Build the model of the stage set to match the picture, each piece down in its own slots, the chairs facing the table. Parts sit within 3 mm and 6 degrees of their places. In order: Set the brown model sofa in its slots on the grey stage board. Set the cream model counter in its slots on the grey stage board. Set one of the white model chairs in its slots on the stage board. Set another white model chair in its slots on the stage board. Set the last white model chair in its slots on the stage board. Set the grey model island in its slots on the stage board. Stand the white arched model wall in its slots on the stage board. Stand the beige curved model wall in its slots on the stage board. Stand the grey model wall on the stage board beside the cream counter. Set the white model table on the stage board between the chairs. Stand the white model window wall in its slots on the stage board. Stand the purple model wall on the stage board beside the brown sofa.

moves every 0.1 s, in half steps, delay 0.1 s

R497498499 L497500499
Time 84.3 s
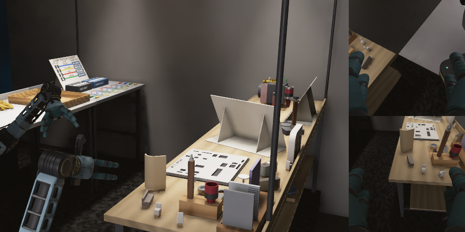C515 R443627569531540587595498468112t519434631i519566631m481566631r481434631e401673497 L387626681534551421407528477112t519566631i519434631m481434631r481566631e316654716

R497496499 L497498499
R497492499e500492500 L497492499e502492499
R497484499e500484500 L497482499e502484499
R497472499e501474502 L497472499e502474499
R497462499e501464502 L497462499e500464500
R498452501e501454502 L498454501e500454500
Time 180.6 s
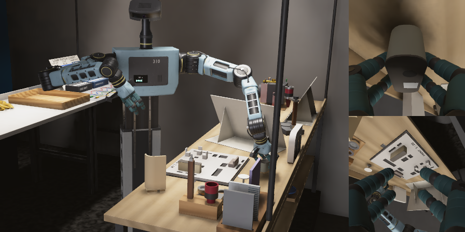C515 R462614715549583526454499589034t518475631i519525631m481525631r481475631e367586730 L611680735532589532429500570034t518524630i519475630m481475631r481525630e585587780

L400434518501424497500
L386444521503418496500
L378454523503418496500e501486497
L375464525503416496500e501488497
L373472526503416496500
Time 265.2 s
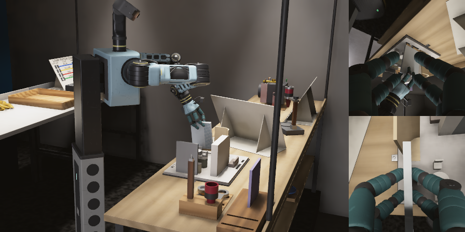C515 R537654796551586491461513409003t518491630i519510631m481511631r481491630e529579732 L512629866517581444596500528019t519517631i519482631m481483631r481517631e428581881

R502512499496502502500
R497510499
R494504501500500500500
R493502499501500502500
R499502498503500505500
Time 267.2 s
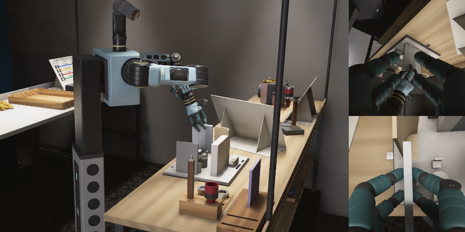C515 R539658797543589485459505409003t518491630i519510631m481510631r481491630e528582734 L512629866517581444596500528019t519517631i519482631m481483631r481517631e428581881

R504502511491498505500
R503504510493500504500
R503506510494500501500t500523487i501460467
hold
R501504502
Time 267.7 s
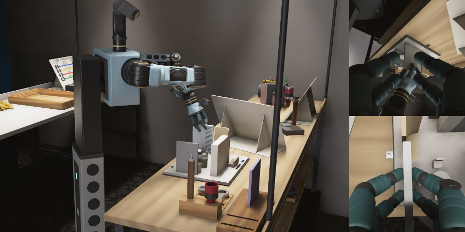C515 R540659799541589480459498409003t518491630i519510631m481510631r481491630e526583738 L512629866517581444596500528019t519517631i519482631m481483631r481517631e428581881

R500500500498500501500
hold
hold
hold
Rt500521489i501463472m501464474r501534475 L497480504502502499500
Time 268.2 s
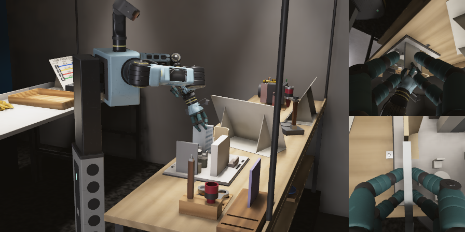C515 R540659800541589478459497409003t518491630i519510631m481510631r481491630e525584740 L512629866517581444596500528019t519517631i519482631m481483631r481517631e428581881

R496498497t500510496i500481490m500481491r500517491 L498460505503506501500
Rt500499500i500501500m500501500r500499500 L511434499504510500500
Rt500498500i500503500m500503500r500497500 L528418485507514501500
Rt500496500i500504500m500504500r500496500 L556418456509518500500
R498496496t500490500i500510500m500510500r500490500 L579428424510522501500
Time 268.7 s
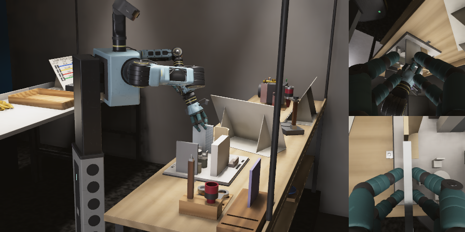C515 R540659800541589479459497409008t518489631i519513631m481513631r481488631e525584740 L514620866514582445597499523019t519517631i519482631m481483631r481517631e430579881

R495480498t500489500r500490500 L596450400510524501500
R489460501t500493501i500506500m500506500 L603468384510524501500
R482430505 L603484380509524500500
R477408504502502499500 L600494379509522500500
R481402478509508500500 L592502385509522500500
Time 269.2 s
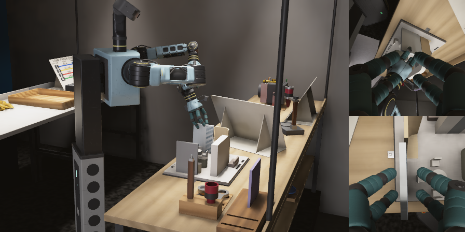C515 R539653800541589479459497409027t518479631i519521631m481521631r481479631e525581739 L533612848504586448600500508019t519517631i519482631m481483631r481517631e452576874

R490406444518518499500r500500501 L582508396507520501500
R505422401525526500500 L570510411506516499500
R517438370530532500500 L556510428504512500500
R526454349530534502500 L535508451
R529464340530536502500 L517504473502504499500
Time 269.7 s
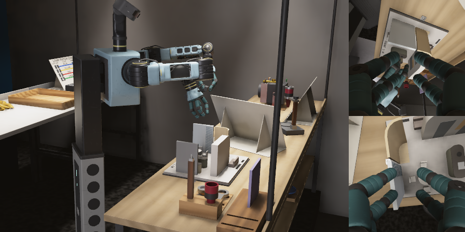C515 R539637787539591486448509415027t518479632i519521631m481521631r481478631e532572725 L547613831497588452600501496019t519517631i519482631m481483631r481517631e471574859

R531472340531538503500e504488299
R531478337531538503500e481496298
R534482338531538506500e457502298
R535486335531538506500e432512302
R535488335530538509500e409514308
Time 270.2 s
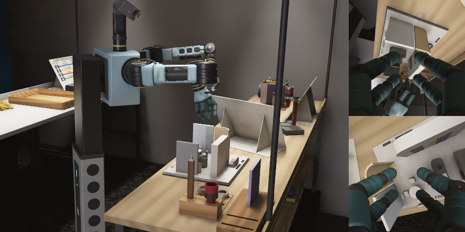C515 R545632757535594498430525433027t518479632i519521631m481521631r481478631e533570687 L549614829497588452600500494019t519517631i519482631m481483631r481517631e474574856

R535490335530538509500
R536492337530538509500
R535494339530538509500
R537496338528538510500
R537498338528538510500
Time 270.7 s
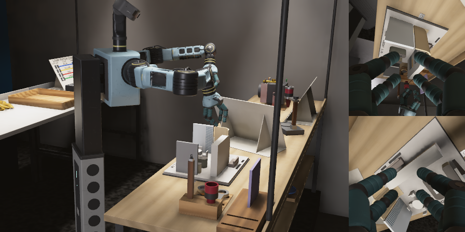C515 R553631727531595509415532459027t518479632i519521631m481521631r481478631e512574652 L549614828497588452600500494019t519517631i519482631m481483631r481517631e474574856

R537500338527538512500
R539502339527538512500
R539502339527538512500e405516468
R540504341528538514500e427516479 L496500502
R540506341528538514500e447514486
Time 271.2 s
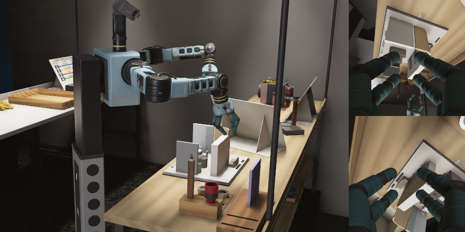C515 R561631696526594520405529487027t518479632i519521631m481521631r481478631e487577638 L549614828497588452600500494019t519517631i519482631m481483631r481517631e474574856

R539508342527538515500e469512494
R541512343527536515500
R541514343526536518500
R543520346526536518500
R544524351524536519500
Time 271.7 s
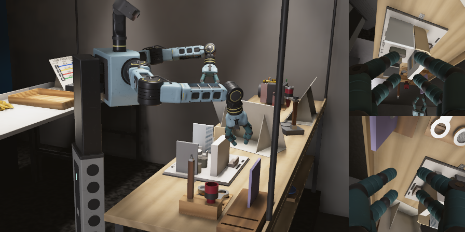C515 R569633666522592532403518515027t518479632i519521631m481521631r481478631e481579637 L549614828497588452600500495019t519517631i519482631m481483631r481517631e474574856

R541530366521532518500
R538536386518528515500
R533540418514524513500
R527542449510520510500
R516532475
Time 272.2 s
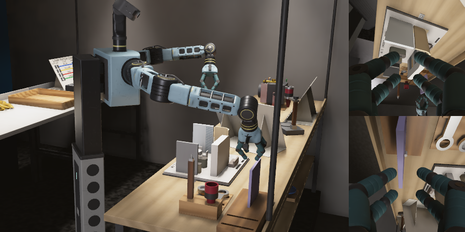C515 R577640643518589542406503535027t518479632i519521631m481521631r481478631e492578640 L549614828497588452600500495019t519517631i519482631m481483631r481517631e474574856

R508518489
hold
hold
hold
hold
hold
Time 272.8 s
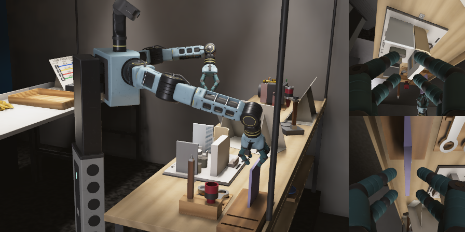C515 R578643640518589542408500539027t518479632i519521631m481521631r481478631e498577643 L549614829497588452600500494019t519517631i519482631m481483631r481517631e474574856

hold
R496496505
R495496507 L495500503
hold
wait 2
L496498502
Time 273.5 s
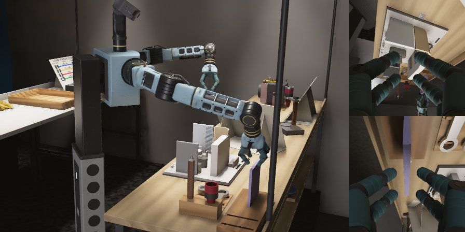C515 R578643641518589542408500539027t518479632i519521631m481521631r481478631e497577643 L549614829497588452600500494019t519517631i519482631m481483631r481517631e474574856

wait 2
R500514512
R503530519
R505546527
R509552529
R507550526
